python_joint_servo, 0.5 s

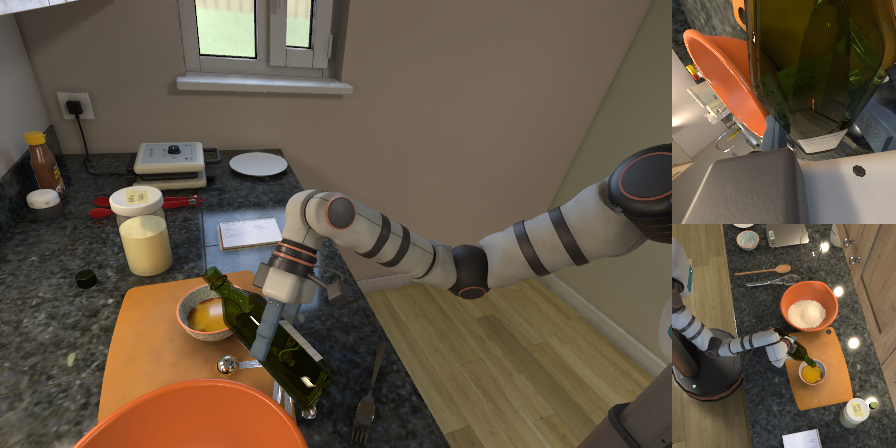R joints 30 22 90 57 -93 43, 550 -208 108, 37 57 -74, -40 -62 -68, 60. Torso joints 870. Camera 552 118 532, -22 -82 -54, -98 19 11
arm.servo_j([0.527, 0.387, 1.569, 0.989, -1.619, 0.751])
arm.gripper.move(0.060)
torso.move(0.870)

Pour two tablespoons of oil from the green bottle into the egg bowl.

arm.servo_j([0.580, 0.406, 1.455, 1.090, -1.649, 0.774])
arm.gripper.move(0.050)
